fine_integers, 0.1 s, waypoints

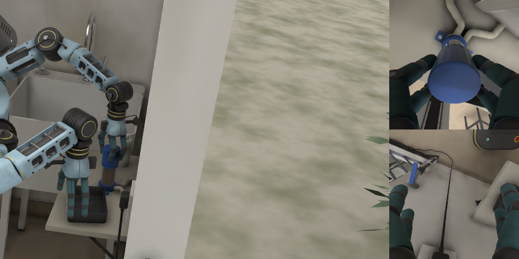R 242 -403 1046, 0 0 -100, 0 100 0, 112, tips 19 -66 131, 19 66 131, -19 66 131, -19 -66 131. L 461 -44 983, 0 0 -100, 17 -99 0, 41, tips 19 29 130, 19 -28 131, -19 -27 131, -19 28 131. Base. Camera -143 -1748 1913, 43 81 -40, 90 -39 17
24223,-40274,104597,-3,-31411,-17,11170,1857,-6589,13114,1857,6573,13120,-1857,6573,13120,-1857,-6574,13119,46137,-4424,98298,-31285,-2653,0,4072,1908,2869,13027,1857,-2823,13111,-1857,-2748,13085,-1857,2815,13095,0,0,0

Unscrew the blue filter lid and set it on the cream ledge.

24298,-40276,104574,-8,-31424,-4,11170,1857,-6583,13116,1857,6567,13122,-1857,6567,13122,-1857,-6567,13122,46269,-4393,98298,-27848,-14460,2,2637,1872,376,12108,1857,904,11439,-1857,862,11429,-1857,-923,11384,22,-4,0
